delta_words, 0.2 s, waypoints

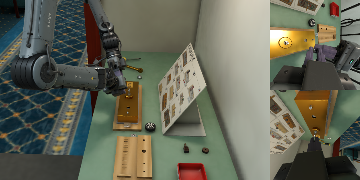R -43 701 1077, 30 70 64, -93 38 3, 2. L -48 686 1102, 27 71 -65, -26 -60 -76, 16. Base. Camera 849, 1 54 84, 100 -2 0

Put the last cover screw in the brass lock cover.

R right 0 close 2 L down 1 near 1 close 16 B500500500
